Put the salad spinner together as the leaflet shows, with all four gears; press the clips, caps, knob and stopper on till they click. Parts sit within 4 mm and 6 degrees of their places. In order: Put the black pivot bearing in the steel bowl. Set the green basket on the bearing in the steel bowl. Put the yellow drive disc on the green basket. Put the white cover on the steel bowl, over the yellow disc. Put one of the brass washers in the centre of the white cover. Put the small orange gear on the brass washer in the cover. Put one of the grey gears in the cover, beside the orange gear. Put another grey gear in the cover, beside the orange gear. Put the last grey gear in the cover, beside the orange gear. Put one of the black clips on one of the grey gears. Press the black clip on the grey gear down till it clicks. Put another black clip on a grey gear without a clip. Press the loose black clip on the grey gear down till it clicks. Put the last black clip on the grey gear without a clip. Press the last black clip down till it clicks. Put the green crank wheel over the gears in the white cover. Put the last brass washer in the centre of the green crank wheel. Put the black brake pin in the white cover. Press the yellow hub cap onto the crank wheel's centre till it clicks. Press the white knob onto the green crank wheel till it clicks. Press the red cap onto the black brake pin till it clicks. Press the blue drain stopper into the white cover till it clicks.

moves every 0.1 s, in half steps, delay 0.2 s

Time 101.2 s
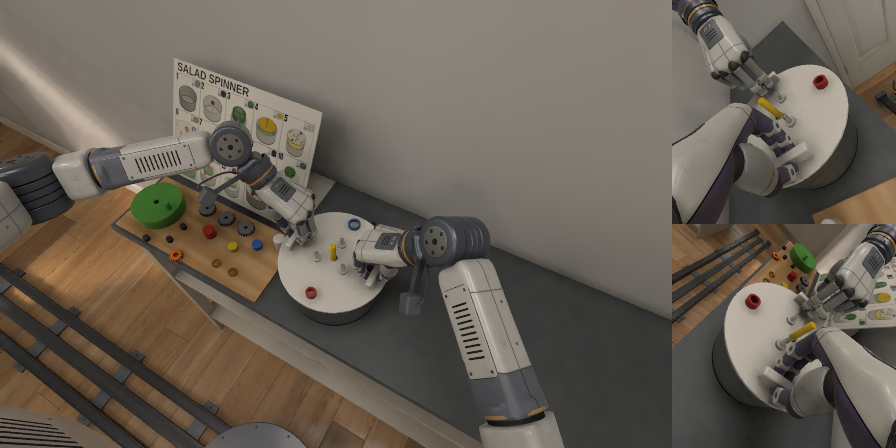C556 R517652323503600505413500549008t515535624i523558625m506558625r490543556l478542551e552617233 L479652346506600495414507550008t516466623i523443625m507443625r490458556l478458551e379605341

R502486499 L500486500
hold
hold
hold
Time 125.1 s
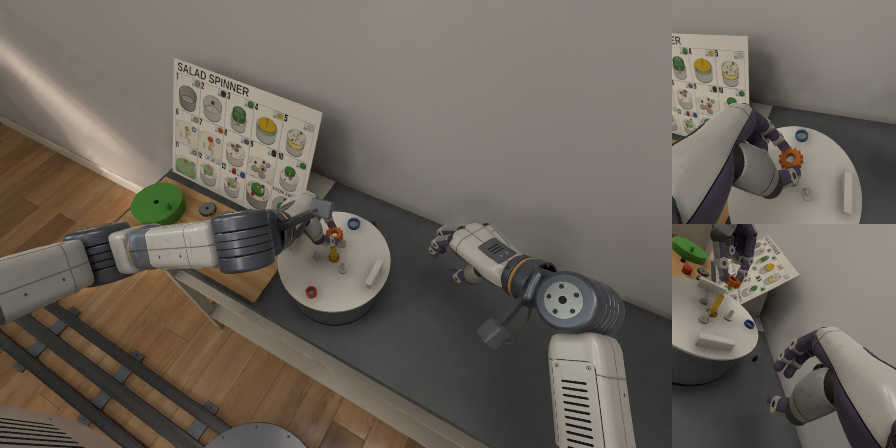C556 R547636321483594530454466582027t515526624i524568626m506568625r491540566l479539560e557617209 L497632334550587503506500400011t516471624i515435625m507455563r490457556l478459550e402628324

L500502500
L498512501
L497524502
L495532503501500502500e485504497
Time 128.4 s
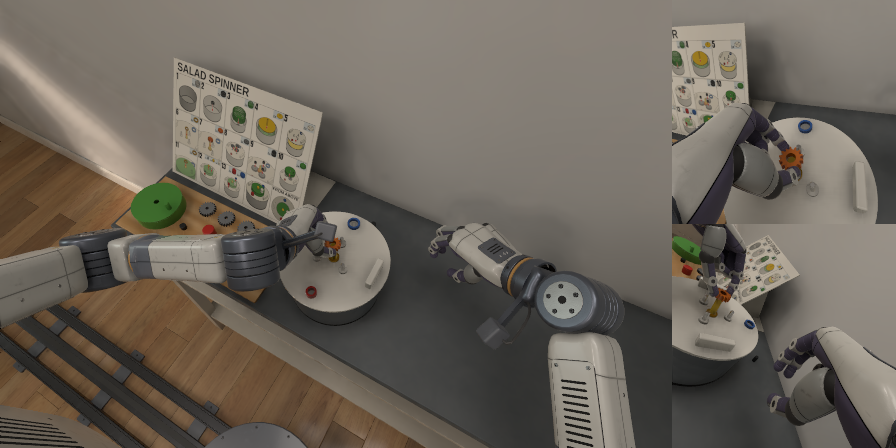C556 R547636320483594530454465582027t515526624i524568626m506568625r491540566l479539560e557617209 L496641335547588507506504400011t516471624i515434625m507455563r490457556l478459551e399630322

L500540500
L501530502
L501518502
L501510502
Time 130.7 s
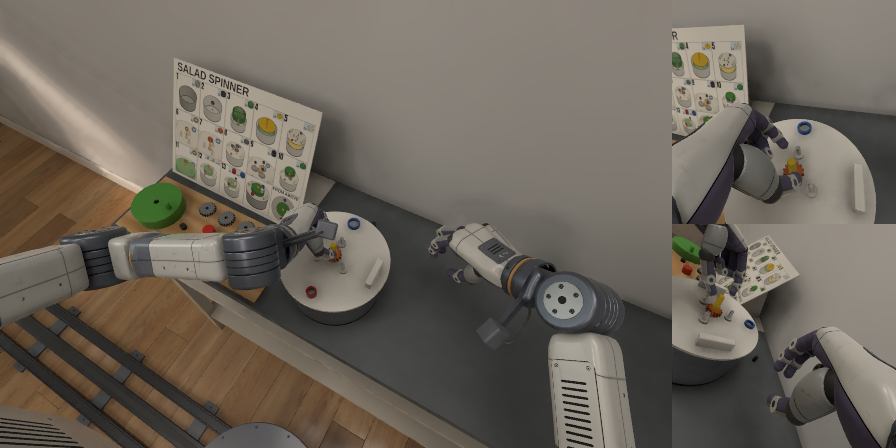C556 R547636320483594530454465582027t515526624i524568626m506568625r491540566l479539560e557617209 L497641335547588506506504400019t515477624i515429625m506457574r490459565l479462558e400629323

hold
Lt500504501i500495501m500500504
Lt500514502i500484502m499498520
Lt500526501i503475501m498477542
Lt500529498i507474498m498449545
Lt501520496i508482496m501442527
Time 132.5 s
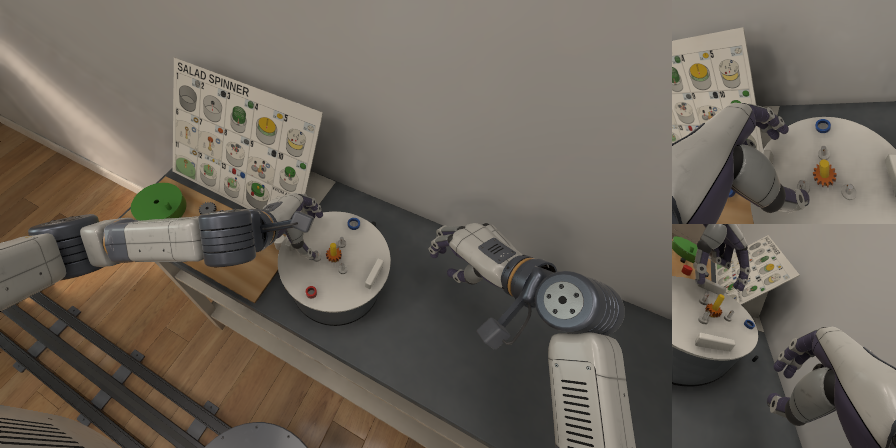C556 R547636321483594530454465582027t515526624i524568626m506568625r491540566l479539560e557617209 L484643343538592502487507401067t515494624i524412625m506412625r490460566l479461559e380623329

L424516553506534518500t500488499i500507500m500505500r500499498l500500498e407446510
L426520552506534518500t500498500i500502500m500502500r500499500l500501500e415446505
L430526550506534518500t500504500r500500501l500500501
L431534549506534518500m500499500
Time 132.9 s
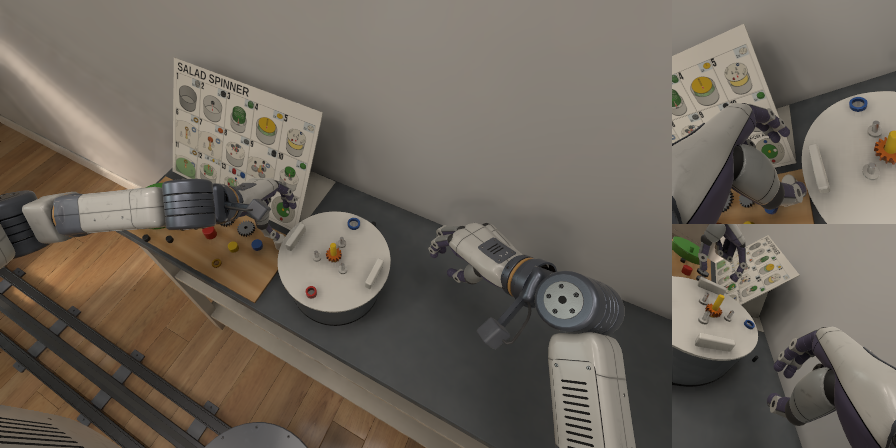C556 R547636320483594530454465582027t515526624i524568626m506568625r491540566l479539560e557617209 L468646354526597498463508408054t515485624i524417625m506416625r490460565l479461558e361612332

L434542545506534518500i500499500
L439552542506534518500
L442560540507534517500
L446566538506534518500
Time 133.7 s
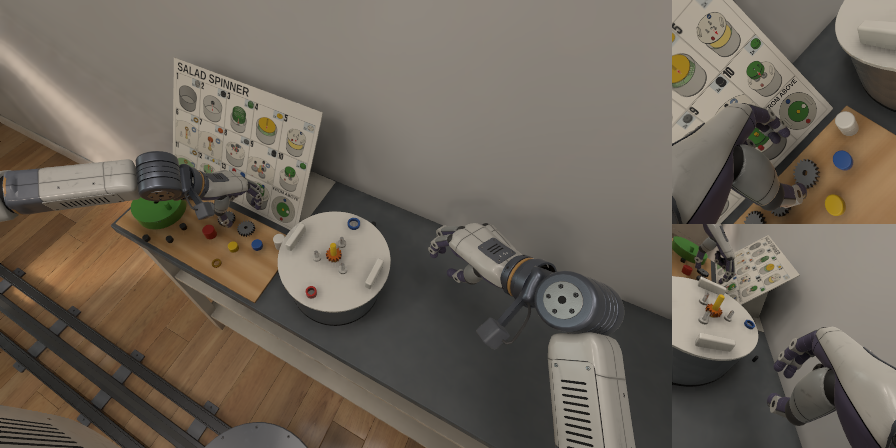C556 R547636320483594530454465582027t515526624i524568626m506568625r491540566l479539560e557617209 L444667371501600499424500435061t515491624i524415625m506415625r490460566l478461560e347602330

hold
hold
hold
L503520498t500494500i500505500m500505500
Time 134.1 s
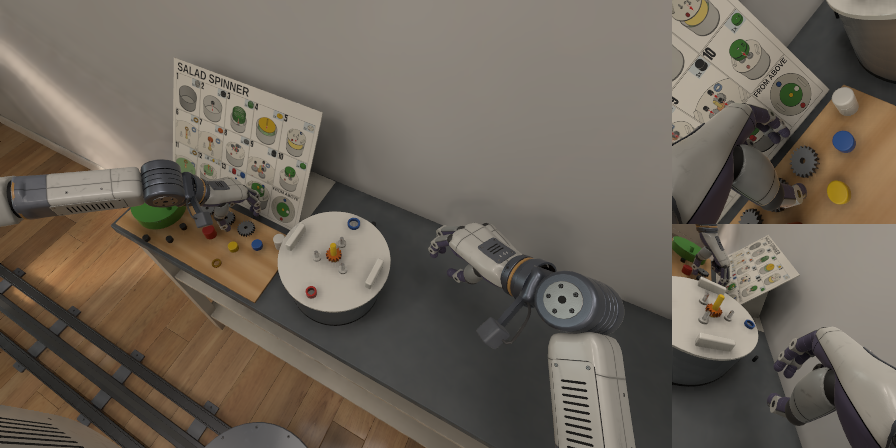C556 R547636320483594530454465582027t515526624i524568626m506568625r491540566l479539560e557617209 L443672371500600500423500436061t515491624i524415625m506415625r490460566l478461560e348604329

L507538496
L506544494i500505500m500505500e512514500
L505532497t500496500i500505500m500505500
L500516500t500496500i500505500m500505500
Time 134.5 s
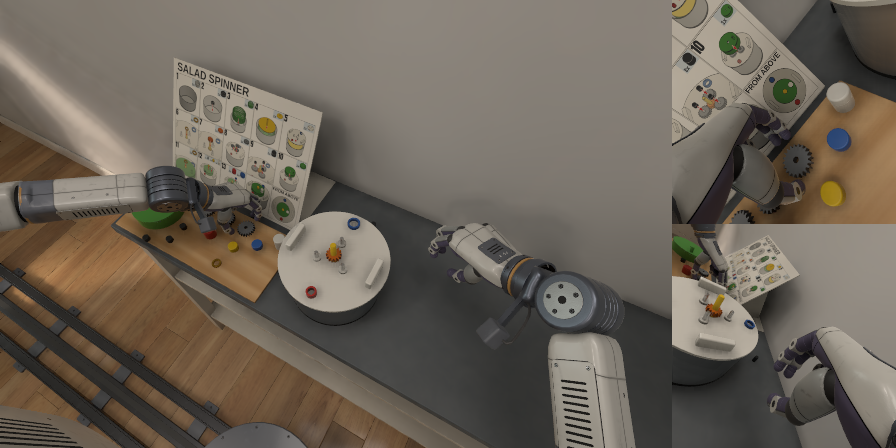C556 R547636320483594530454465582027t515526624i524568626m506568625r491540566l479539560e557617209 L443678370500600500423500436050t515486624i524420625m506420625r490460566l478461560e350606329

L500506500i500505500m500505500
Lt500496500i500505500m500505500
Lt500496500i500505500m500505500
Lt500496500i500505500m500505500
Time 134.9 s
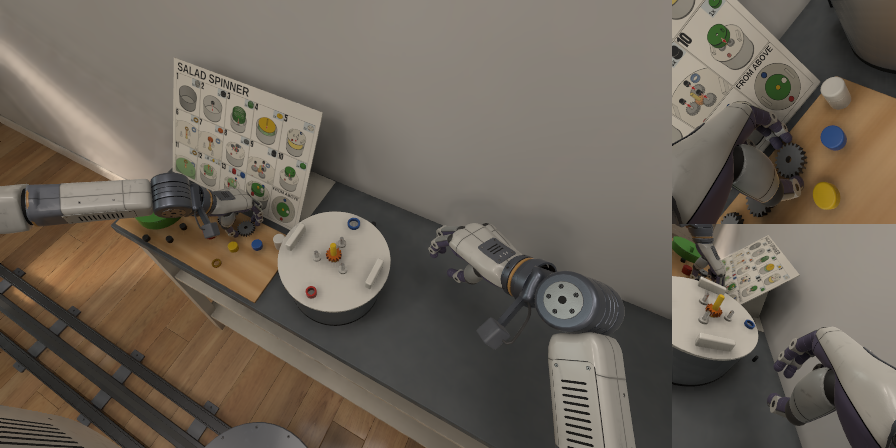C556 R547636320483594530454465582027t515526624i524568626m506568625r491540566l479539560e557617209 L444680371500600500423500436041t515481624i524425625m506426625r490460566l478461560e350607329

Lt500496500i500506500m500505500
Lt500501500i500506500m500501500
Lt500501500i500506500m500499500
Lt500496499i499502499m500502499
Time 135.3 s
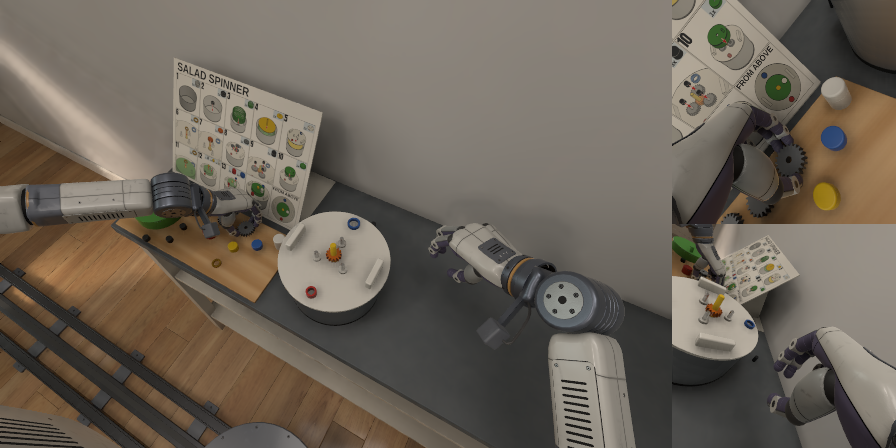C556 R547636320483594530454465582027t515526624i524568626m506568625r491540566l479539560e557617209 L444680371500600500423500436034t515480625i524430626m506430626r490460566l478461560e350607329

L499496498t501487498i499504499m500506499r500500498l501500498
L499484498t501481496i499507498m500509498r500500497
L510464497500502500500t501482496i499509498m500508497r500500497l501500497
L524446490500508500500t501482496i499510498m500509497r500500497
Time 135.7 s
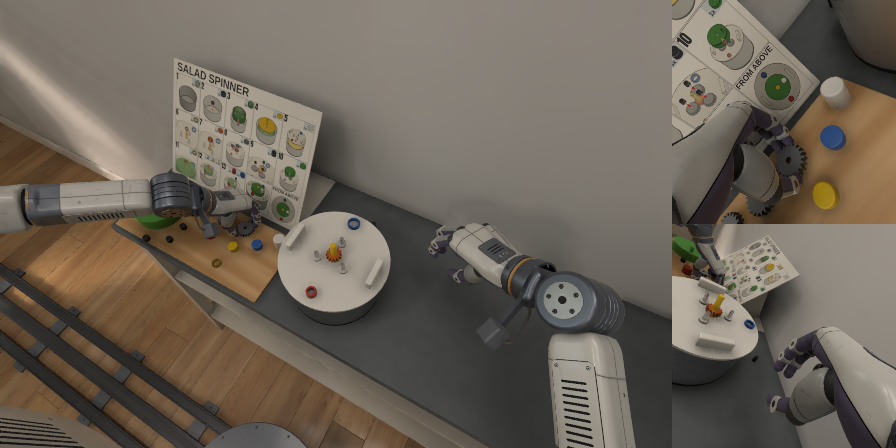C556 R547636321483594530454465582027t515526624i524568626m506568625r491540566l479539560e557617209 L444678370500600500423500436032t515478624i524431626m506431626r490460564l479461558e350606329

L542434480500514500500r500500497l500500497
L558426473500520500500r500500497
L567426468500522500500t502482496r500500497l500500498
L571424468500522500500r500500497l500499498
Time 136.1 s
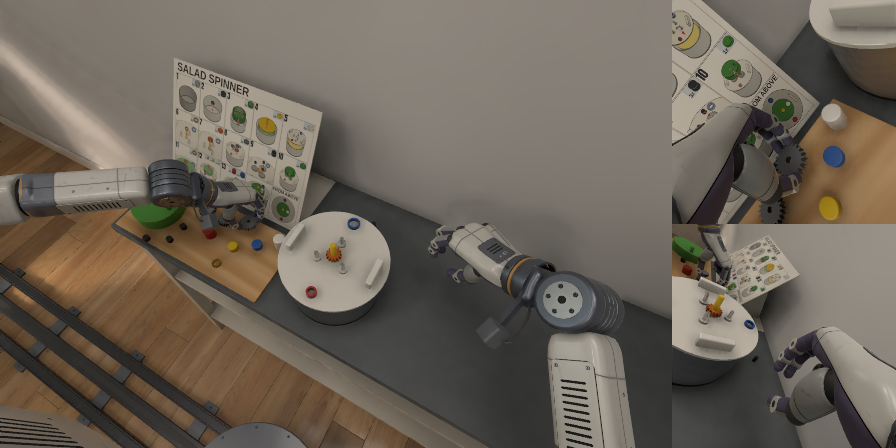C556 R547636320483594530454465582027t515526624i524568626m506568625r491540566l479539560e557617209 L451667367500600500418500443031t515478624i524432626m507431625r490460561l479461555e352604332

L569426467498522501500
L569426467497522499500r500499498l500499498
L569426467499522498500
L570424469500522500500
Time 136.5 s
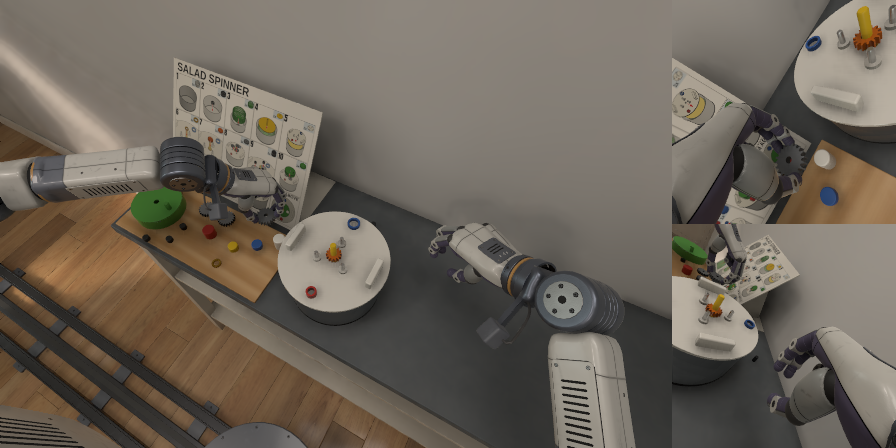C556 R547636320483594530454466582027t515526624i524568626m506568625r491540566l479539560e557617209 L465651360500600500410500456031t515478624i524432626m507431625r491460558l479460553e361601338

L570426469500522500500m499509497r499499499l500499499e563474528
L571428468500522500500
L576442463500524500500
L584462458500524500500t503482496r500498499
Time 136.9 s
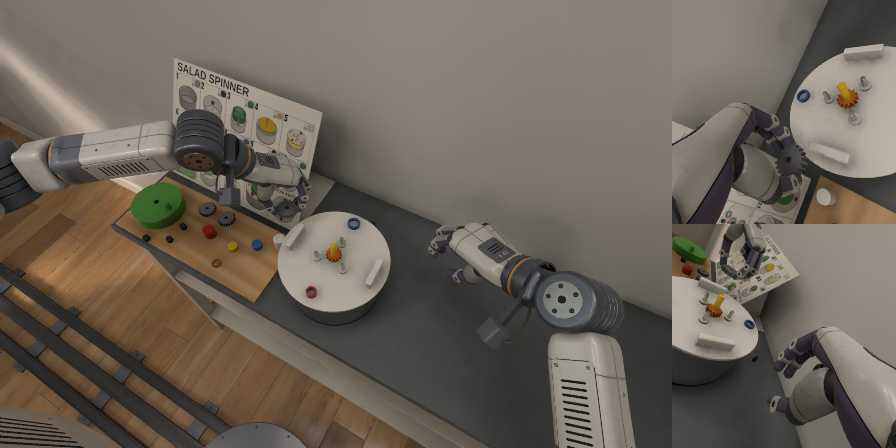C556 R547636320483594530454466582027t515526624i524568626m506568625r491540566l479539560e557617209 L481635353500600500404500472031t515478624i524432626m506432625r490459557l478458551e374597343

L590486457500524500500
L594508455500524500500
L577526465499518498500
L545538478499510498500
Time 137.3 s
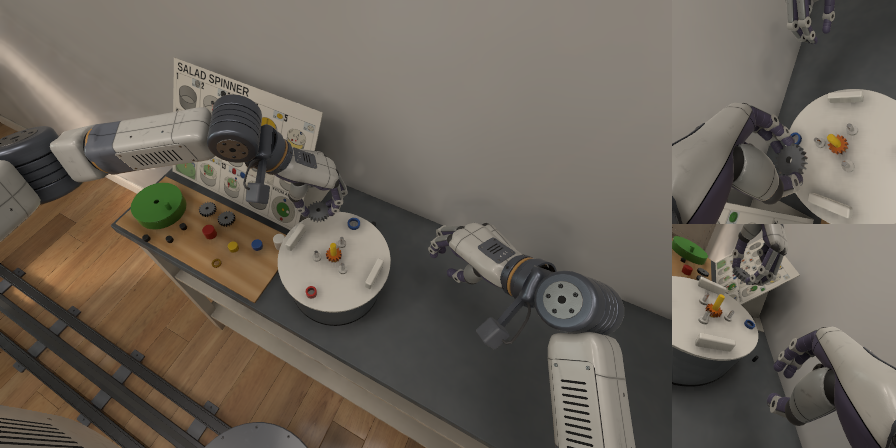C556 R547636320483594530454466582027t515526624i524568626m506568625r491540566l479539560e557617209 L497632345499600500401499487031t516478624i524432626m506432625r490457556l478458551e392597345

L515534494
L502518499
hold
hold
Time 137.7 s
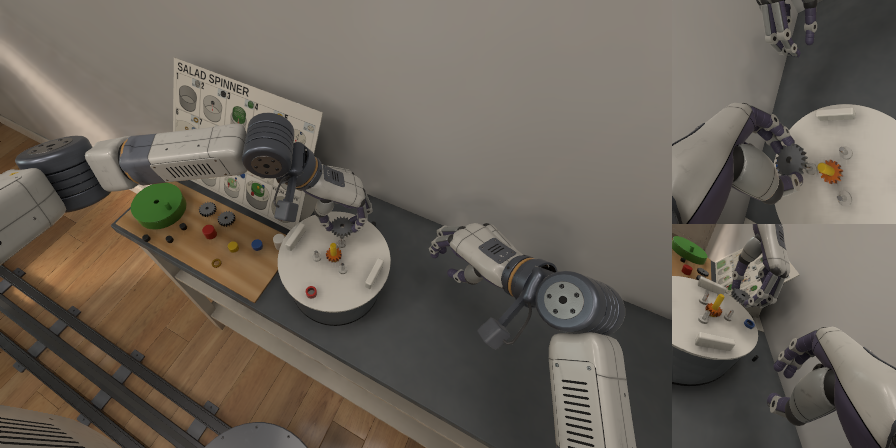C556 R547636321483594530454466582027t515526624i524568626m506568625r491540566l479539560e557617209 L503638343500600500400500491031t516478624i524432626m506432625r490457556l478458551e397600343

hold
L500512500502500499500t500482496
L498524501
L497534499501500497500
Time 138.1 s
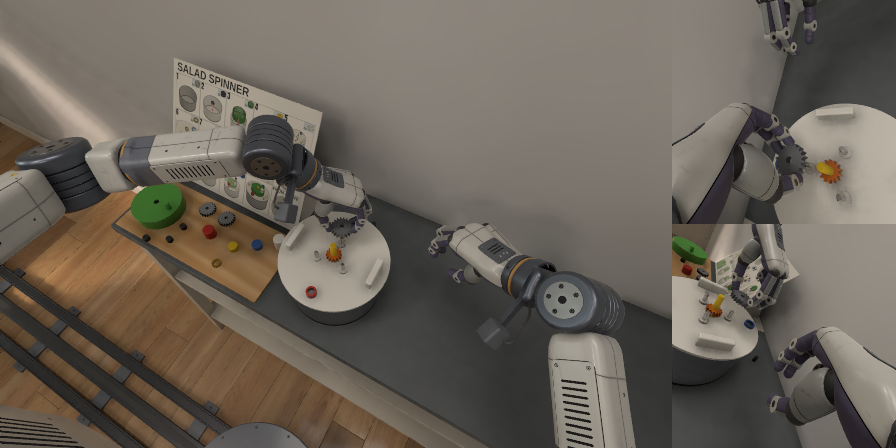C556 R547636320483594530454465582027t515526624i524568626m506568625r491540566l479539560e557617209 L503640342500600500400500492031t515478624i524432626m506432625r490457556l478458551e397600343

L498534501
L500530500
L500520500
L500512500
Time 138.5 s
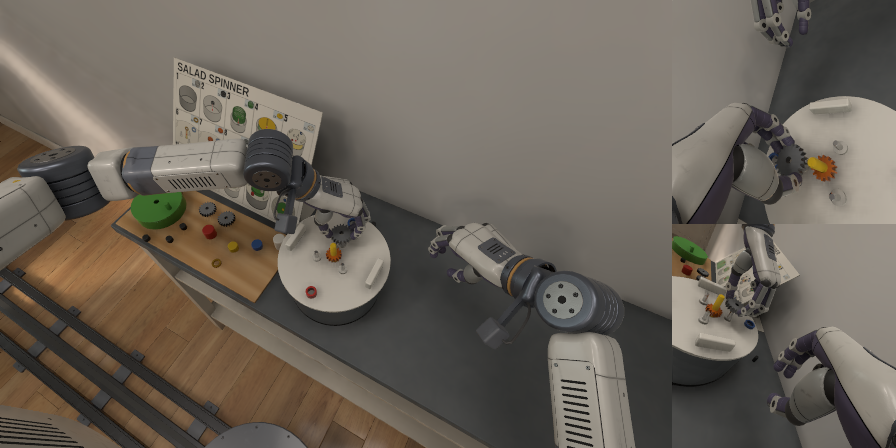C556 R547636320483594530454465582027t515526624i524568626m506568625r491540566l479539560e557617209 L503646343502600500400502491031t515478624i524432626m506432625r490457556l478458551e396604342

L500508500
L500504500
hold
hold
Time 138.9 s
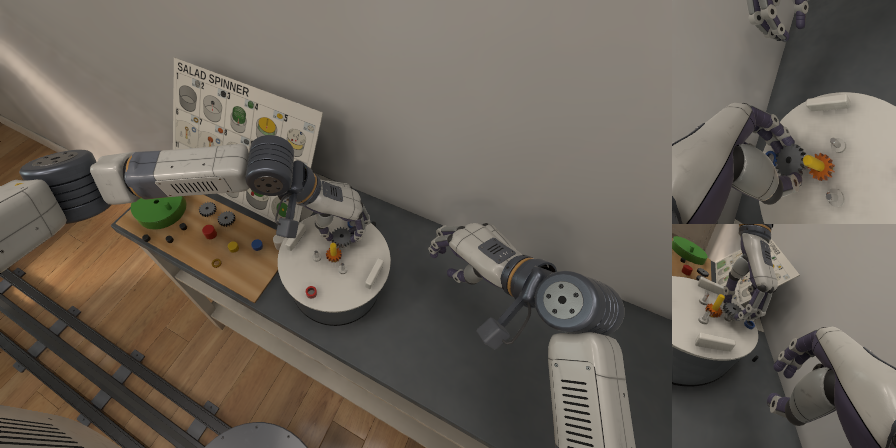C556 R547636320483594530454465582027t515526624i524568626m506568625r491540566l479539560e557617209 L503647342501600500400502491031t515478624i524432626m506432625r490457556l478458551e396605341

L500500500
hold
L500504500
L500512500e498498501
L500518500
L501518502
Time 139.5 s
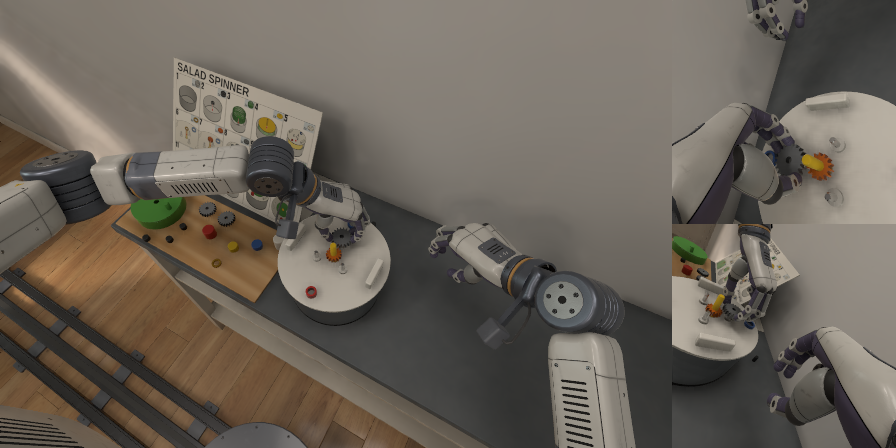C556 R547636320483594530454465582027t515526624i524568626m506568625r491540566l479539560e557617209 L503649342502600500400502491031t515478624i524432626m506432625r490457556l478458551e396605341

L500514500
hold
hold
hold
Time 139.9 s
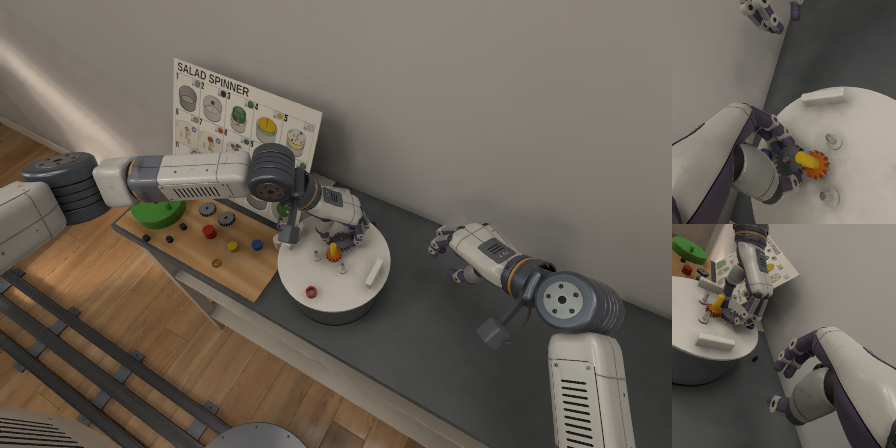C556 R547636320483594530454465582027t515526624i524568626m506568625r491540566l479539560e557617209 L503651342502600500400502491031t515478624i524432626m506432625r490457556l478458551e396605341

L500502500t501491499i499505499m500504499
Lt501500500i500501500m500501500
Lt500502500i500498500m500498500
Lt500504500i500496500m500496500
Lt500506500i500490500m500491500r500501502l500501501
Lr500503503l500500503
Lt500501500i499496500m500496500r500501505l500501504
L500500500r500501503l501503504
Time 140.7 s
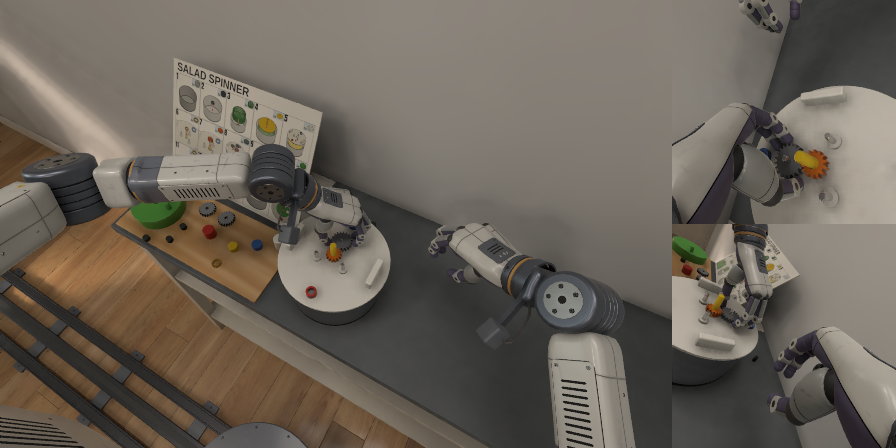C556 R547636320483594530454465582027t515526624i524568626m506568625r491540566l479539560e557617209 L503652342501600500400502491047t515485625i524423626m506423626r490458558l478459552e396606341

L498492501t500506500i500493500m500493500r500500502l501502504
L495476503r500500502l501501504
L476460514500496500500r500500502
L445452529500494500500r500500502
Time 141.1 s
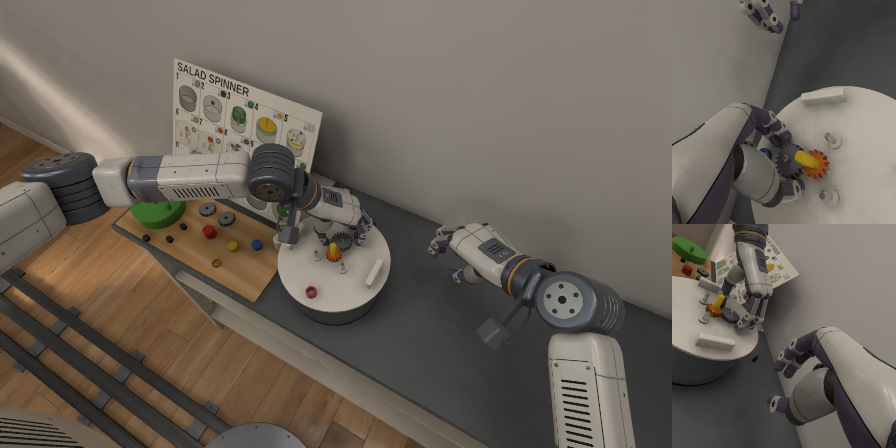C556 R547636320483594530454465582027t515526624i524568626m506568625r491540566l479539560e557617209 L502650343501600500400501491057t515489625i524417626m506417626r490459562l479461558e395605341

L419454540500492500500r500500502
L408458544500492500500r500500502
L403472547498490501500r500500502
L403494547498490501500
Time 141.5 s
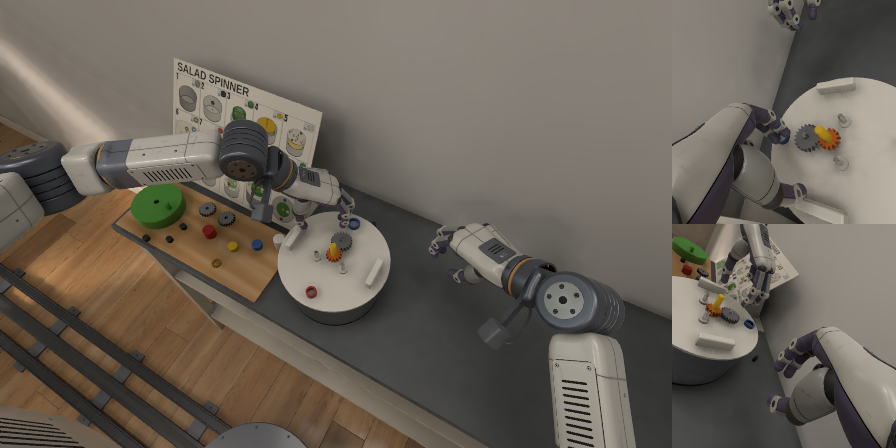C556 R547636320483594530454465582027t515526624i524568626m506568625r491540566l479539560e557617209 L488641350502600501401502486061t515491625i524415626m506416626r490459564l479461559e382600343

L404518546498490501500r500501501e413484486
L409536546499492503500
L411546545501492502500
L412552544500490500500
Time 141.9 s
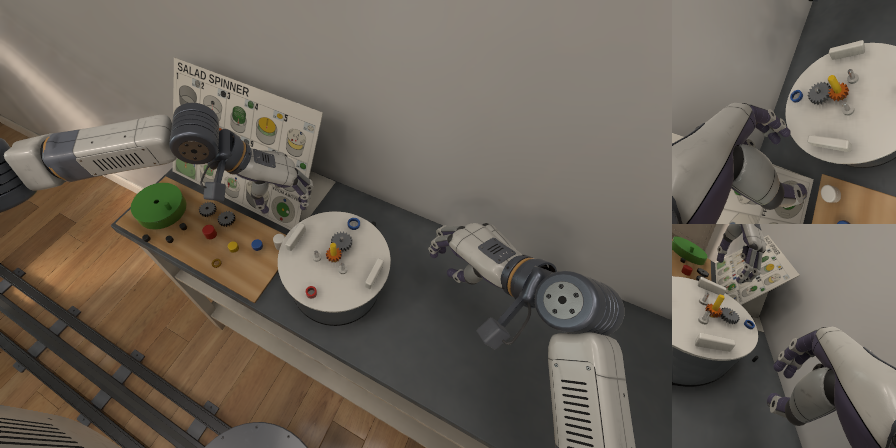C556 R547636320483594530454465582027t515526624i524568626m506568625r491540566l479539560e557617209 L469643359501600500402501480061t515491625i524415626m506416626r490460566l479461559e364597340

L412552544500490500500
L412554544500492500500
L412554544501492502500
L412554544499490503500
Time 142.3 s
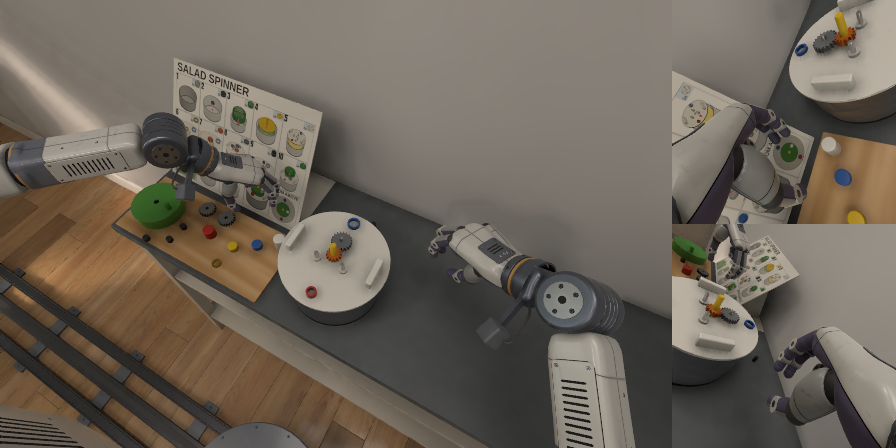C556 R547636320483594530454465582027t515526624i524568626m506568625r491540566l479539560e557617209 L451653368501600500404501474061t515491625i524415626m506416626r490460566l479461559e351597335

L414554543498490501500
L414558543500490500500
L432556535
L462552518
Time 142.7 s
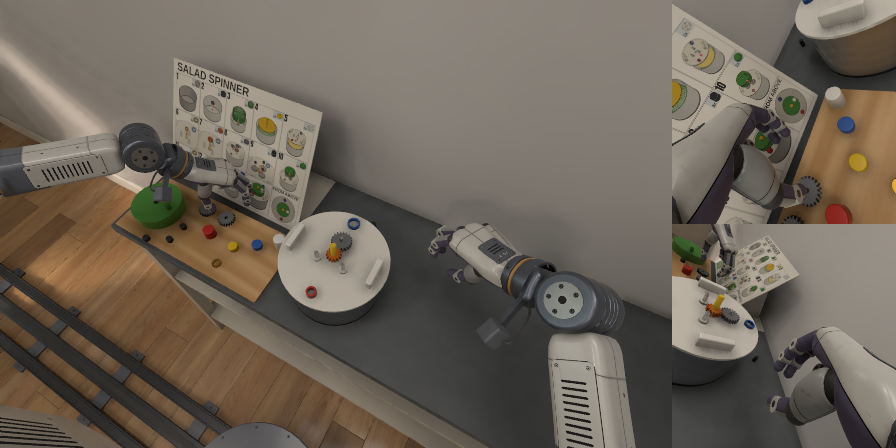C556 R547636320483594530454465582027t515526624i524568626m506568625r491540566l479539560e557617209 L434664377500600500405500467061t515491625i524415626m506416626r490460566l479461559e343596330

L489540504e504508500
L500522500
hold
hold
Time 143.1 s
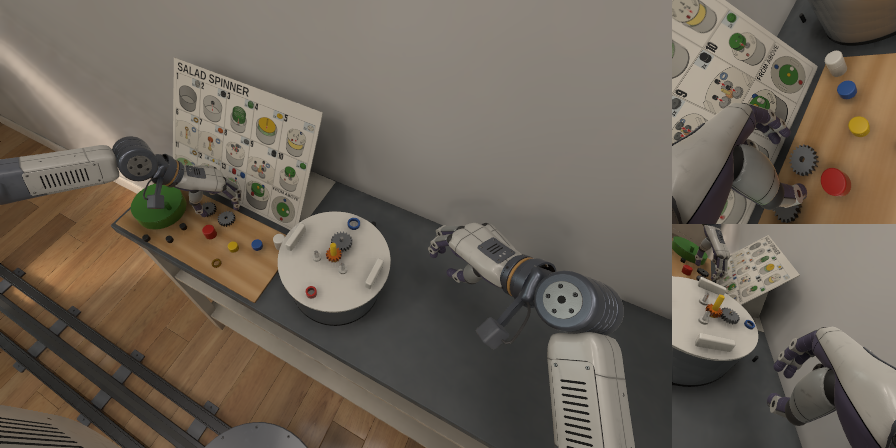C556 R547636320483594530454465582027t515526624i524568626m506568625r491540566l479539560e557617209 L429672379500600500406500466061t515491625i524415626m506416626r490460566l479461559e342597329

hold
L505518497t500496500i500503500m501505500
L509538495500498500500
L509544495t500496500i500503500m500505500
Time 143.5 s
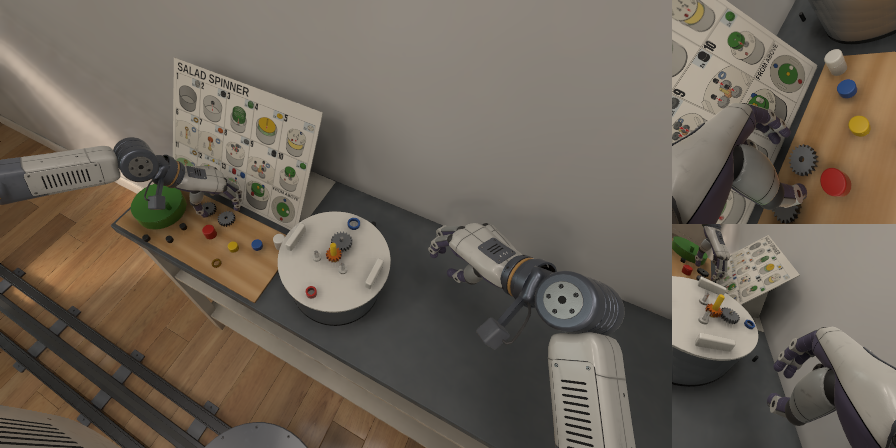C556 R547636320483594530454465582027t515526624i524568626m506568625r491540566l479539560e557617209 L429674379500600500406500466057t515489625i524417626m506418626r490460566l479461559e342598329

L503532498t500496500i500504500m500506500
L500518500t500496500i500504500
Lt500496500i500505500m500506500
Lt500496500i500507500m500506500
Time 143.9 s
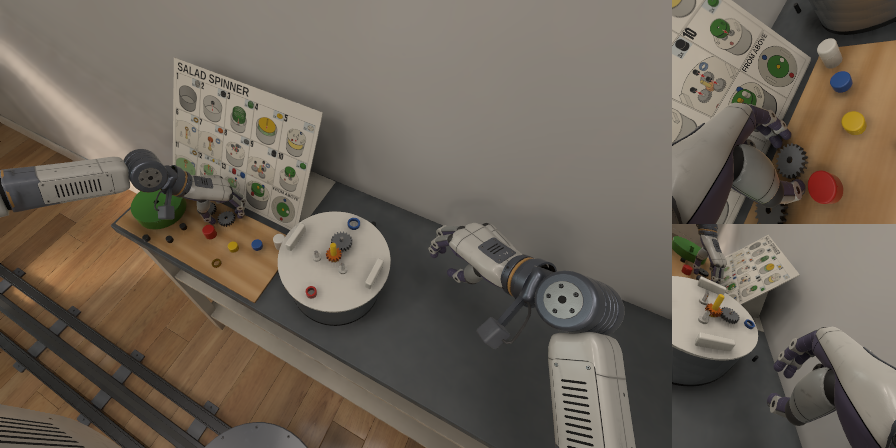C556 R547636320483594530454465582027t515526624i524568626m506568625r491540566l479539560e557617209 L430680379500600500406500466048t515485625i524421626m507424626r490460566l479461559e345601329

Lt500496500m500506500
Lt500495500i499508500m500506500
Lt500495500i499508500m500506500
Lt500495500i500508500m500506500
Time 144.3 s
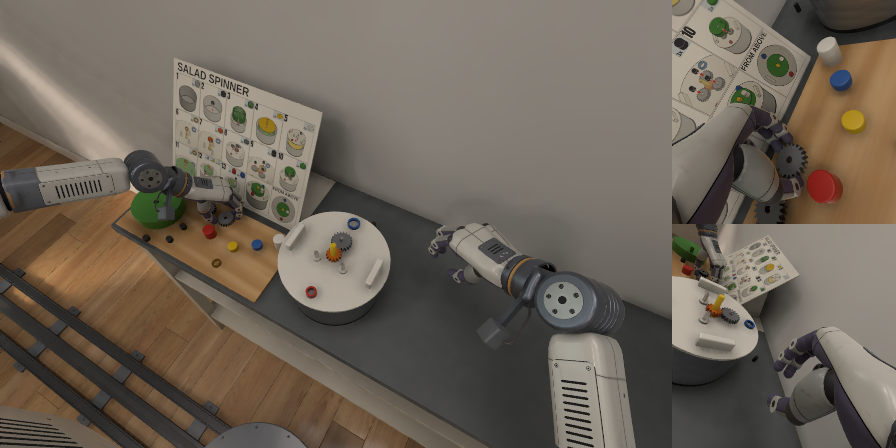C556 R547636320483594530454465582027t515526624i524568626m506568625r491540566l479539560e557617209 L430680378500600500406500466037t515481625i524427626m506431626r490460566l479461559e345601329

Lt500500499i500508499m500500499
Lt500494499i500504499m500503499
Lt501486497i499506498m500505498r500499498l500499498
Lt502479496i499508497m499509497r500500497l501500497
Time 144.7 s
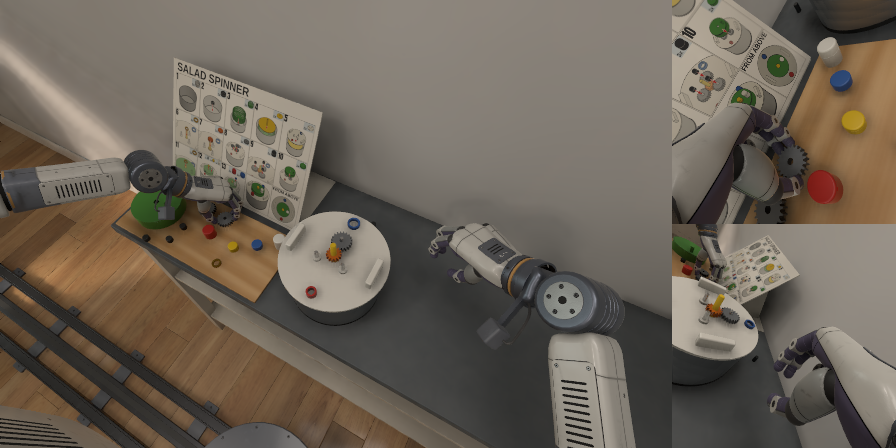C556 R547636320483594530454465582027t515526624i524568626m506568625r491540566l479539560e557617209 L430680378500600500406501466033t515482625i524433626m507433625r490460566l479461559e345601329

L500496500i498510497r500500497l501500497
L500482500m499509497r500500497l501500498
L510462494500496500500r500500497l500500498
L526446485500488500500r500500497l500500498
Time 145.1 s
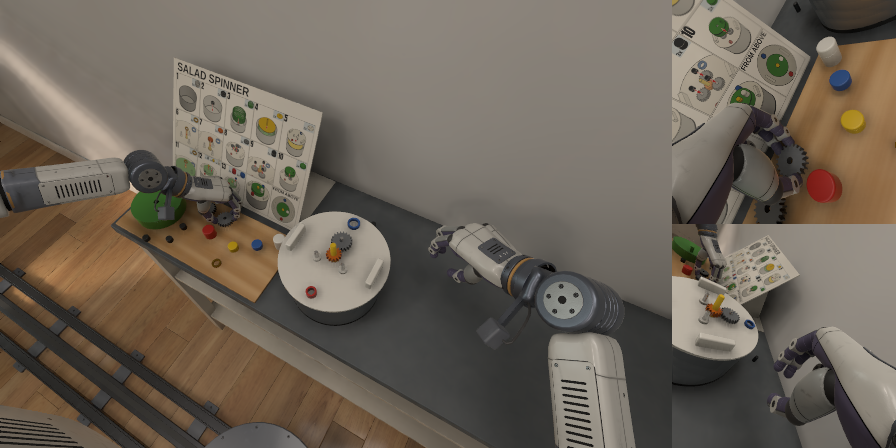C556 R547636320483594530454465582027t515526624i524568626m506568625r491540566l479539560e557617209 L430679378500600500406500466031t515479624i524432626m506434625r490460562l479461556e344601329

L545436469500478500500
L559432459498470501500r500499497l500499498
L568430454500466500500
L571434452500464500500
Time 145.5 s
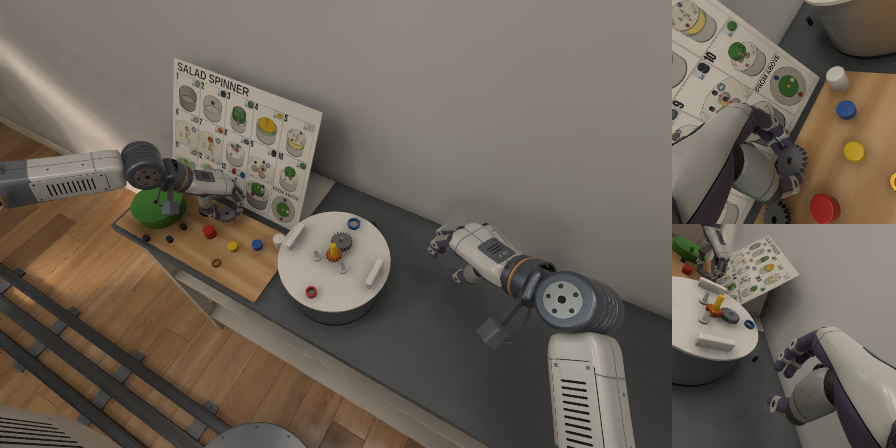C556 R547636320483594530454465582027t515526624i524568626m506568625r491540566l479539560e557617209 L438667373500600500412500453031t515479624i523432626m506434625r491460559l479460554e344598330

L573440451500464500500r499499498l500499498
L577444446500464500500
L579448445500464500500e577530525
L581452444500464500500r500498499l500499499e591530526
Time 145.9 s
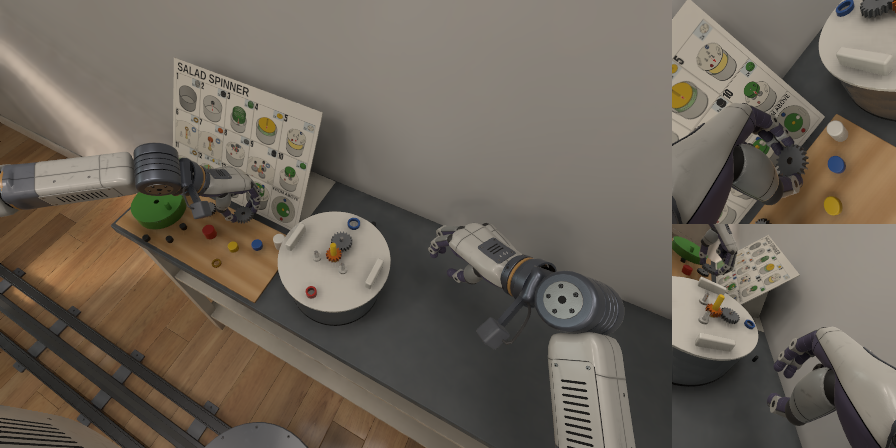C556 R547636320483594530454466582027t515526624i524568626m506568625r491540566l479539560e557617209 L454653361500600500428500431031t515479624i523432626m506434625r490459556l478459551e352603332

L581456444498464501500e606530524
L582458443498466501500
L582458443501466502500
L581458441501466502500
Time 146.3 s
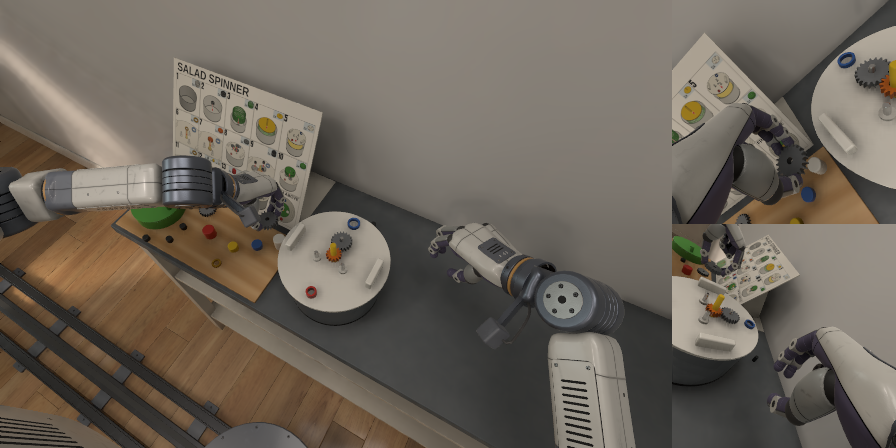C556 R547636320483594530454466582027t515526624i524568626m506568625r491540566l479539560e557617209 L469645351501600500445500417031t515479624i523432626m506434625r490457556l478458550e372609337

L581458441501464502500
L581460441498464501500e640502490
L564478456499472503500
L538508473501484502500
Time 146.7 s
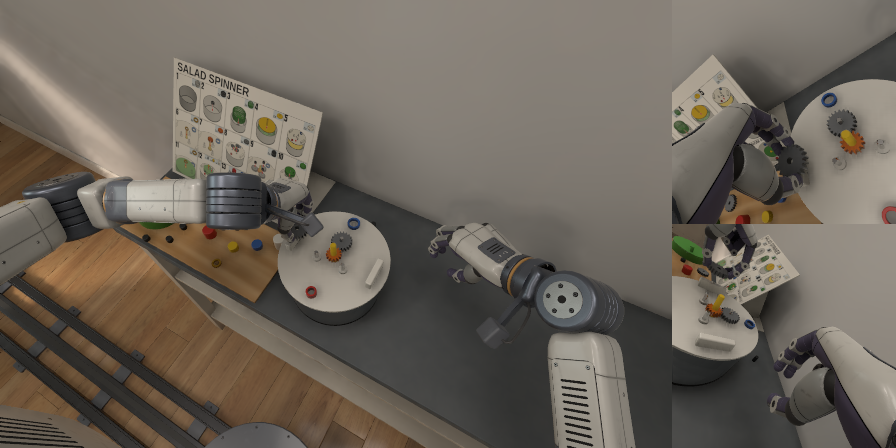C556 R547636320483594530454466582027t515526624i524568626m506568625r491540566l479539560e557617209 L485636340500600500467500406031t515479624i523432626m506435625r490457556l478458550e399612337

L515524489
L501518497500498500500
hold
hold
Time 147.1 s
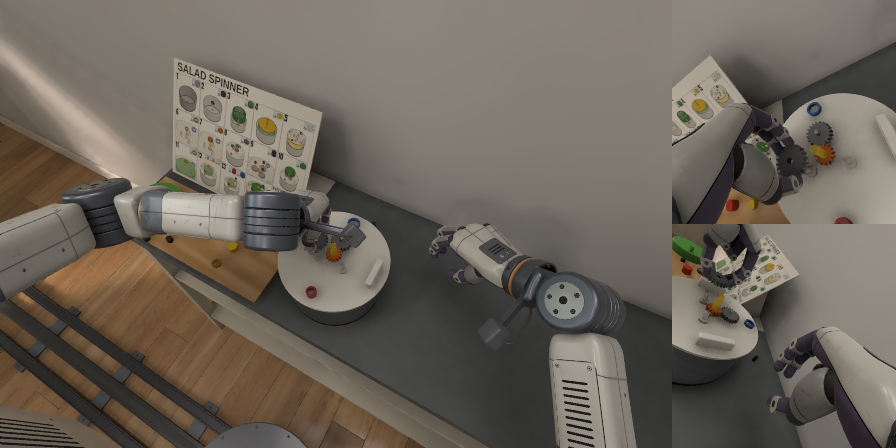C556 R547636320483594530454465582027t515526624i524568626m506568625r491540566l479539560e557617209 L490638336499600500474500403031t515479624i523432626m506435625r490457556l478458550e407614334

hold
L499512498
L497524499
L496534498499500503500
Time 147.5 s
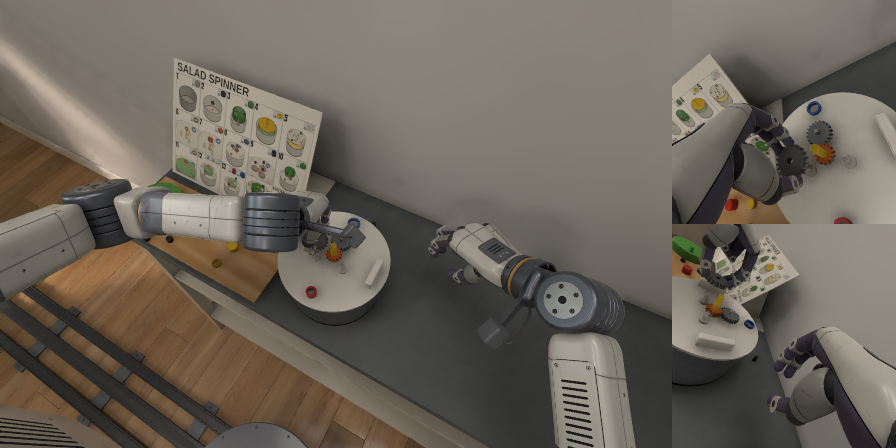C556 R547636320483594530454465582027t515526624i524568626m506568625r491540566l479539560e557617209 L490639336500600500474500403031t515479624i523432626m506435625r490457556l478458550e407614334

L496536498
L497530499
L498520501
L500512500
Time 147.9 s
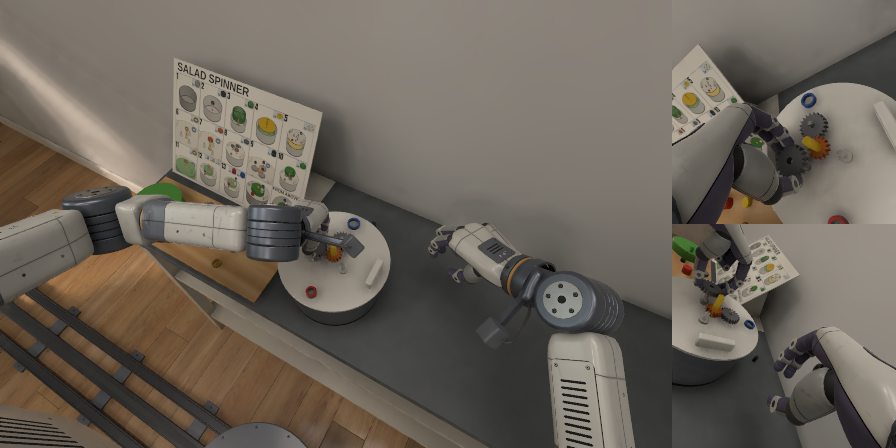C556 R547636320483594530454465582027t515526624i524568626m506568625r491540566l479539560e557617209 L489646336498600500474499403031t515479624i523432626m506435625r490457556l478458550e405617333

L500508500
L500504500t501481495m501509496
L500502500
hold
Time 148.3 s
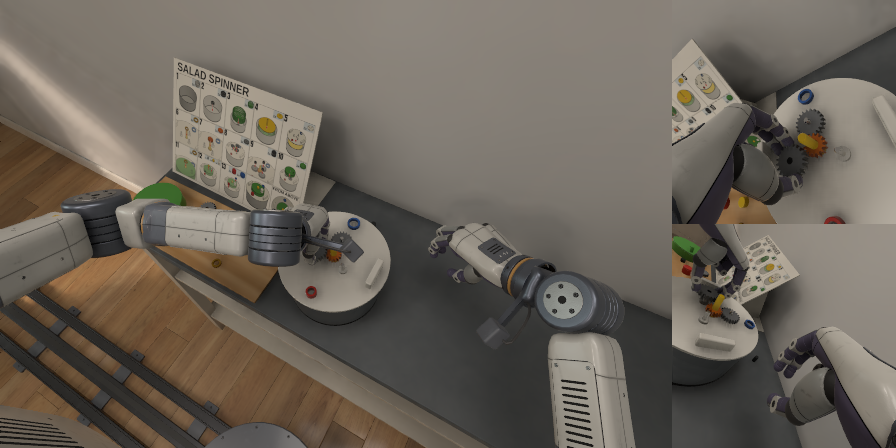C556 R547636320483594530454465582027t515526624i524568626m506568625r491540566l479539560e557617209 L489647336498600500474499403031t515479624i523433626m506435625r490457556l478458550e405617332

hold
hold
L498508501
L497516499
L497520499
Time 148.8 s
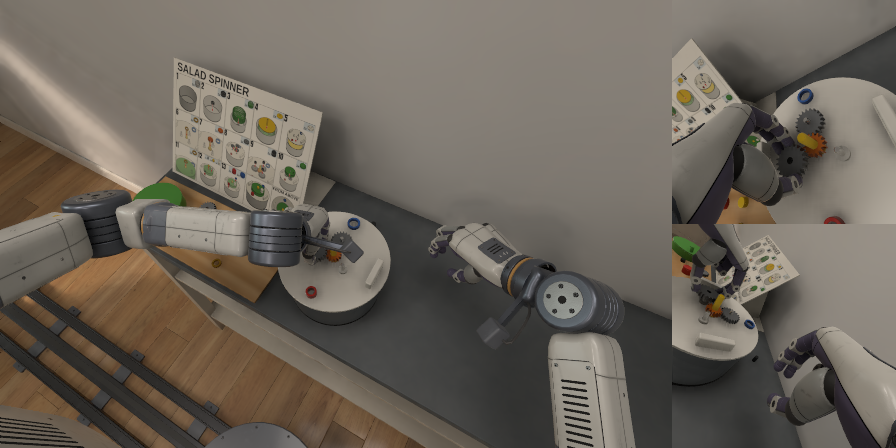C556 R547636320483594530454465582027t515526624i524568626m506568625r491540566l479539560e557617209 L489648336498600500474499403031t515479624i524433626m507434625r490457556l478458550e405618332

L500516500
L500510500
hold
hold
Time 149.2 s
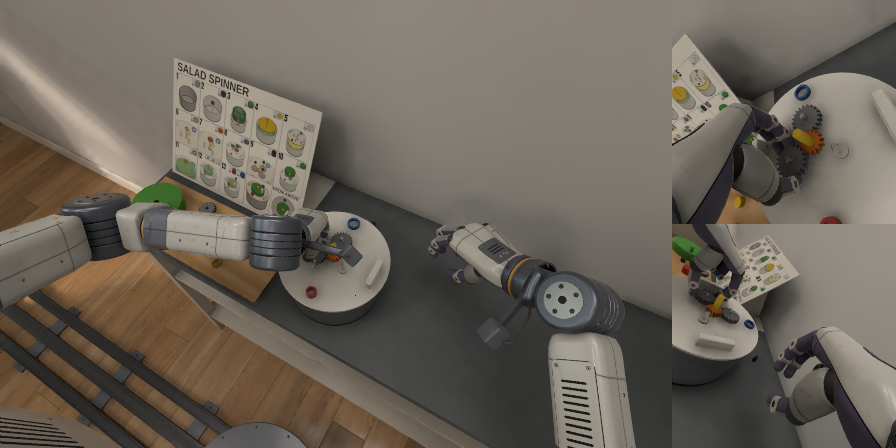C556 R547636320483594530454465582027t515526624i524568626m506568625r491540566l479539560e557617209 L489651336498600500474499403031t515479624i524433626m507434625r490457556l478458550e404619331

hold
L500502500t501490499i499505499m499505499
Lt500501500i500501500m500501500
Lt500502500i500498500m500498500
Lt500504500i500496500m501496500
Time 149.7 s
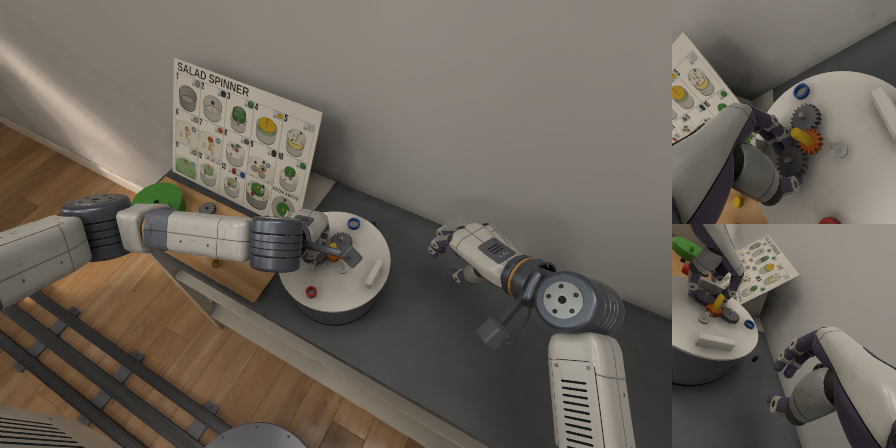C556 R547636320483594530454465582027t515526624i524568626m506568625r491540566l479539560e557617209 L489651336498600500474499403032t515480624i524433626m507434625r490457556l478458550e404619331

Lt500506500i500490500m500489500r500501502l500501501
L500502500t500504500i500492500r500504503l501502505
Lt500499500r500501505l500501504
Lr500501504l500500504
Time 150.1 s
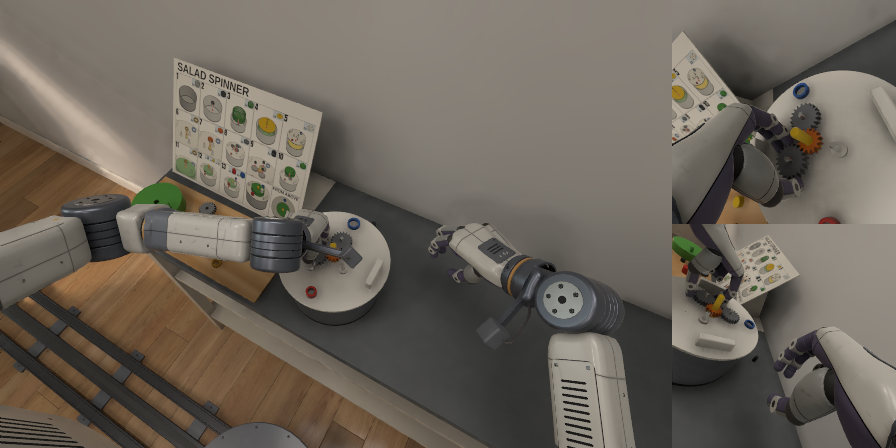C556 R547636320483594530454465582027t515526624i524568626m506568625r491540566l479539560e557617209 L489652336498600500474499403045t515485624i524425626m507426625r490458557l478459551e404619331

L498490501t500506500i500492500m499492500r500499505l501501504
L498476501t500507500e503486510
L484462512500504500500r500500503l501501503
L457454530500512500500m500498500r500500502
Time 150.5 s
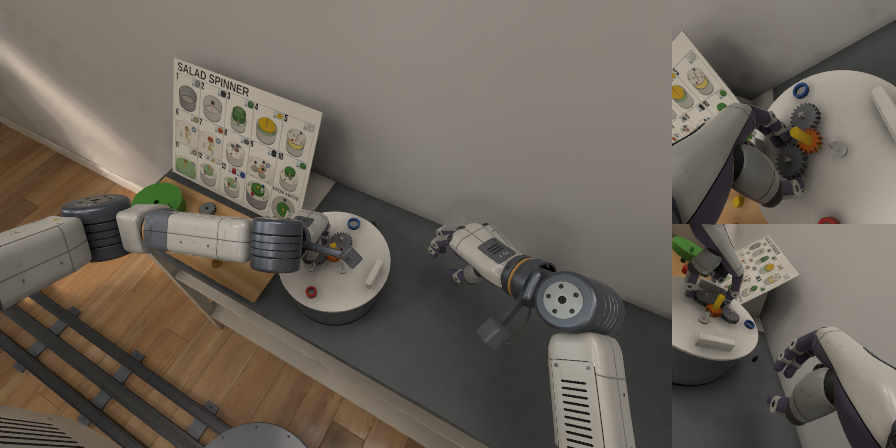C556 R547636320483594530454465582027t515526624i524568626m506568625r491540566l479539560e557617209 L489651336498600500474499403054t515488625i524418626m506419626r490459563l479460557e404618332

L435452547500518500500
L421454555499522498500r500501501
L416464558499522498500e388460521
L414478559499524498500
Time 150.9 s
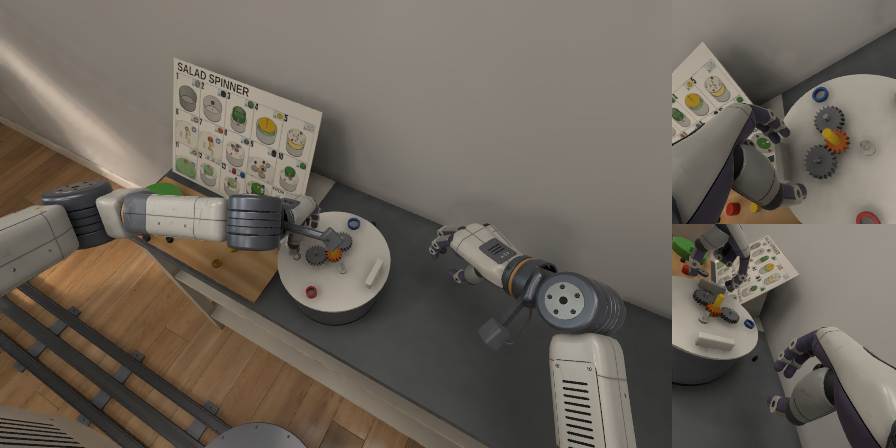C556 R547636320483594530454465582027t515526624i524568626m506568625r491540566l479539560e557617209 L480642342498600500466500406061t515491624i524415626m506415625r490459565l479461559e390613337

L415498561500524500500
L416518558500524500500
L418534557500522500500
L419544556499522498500
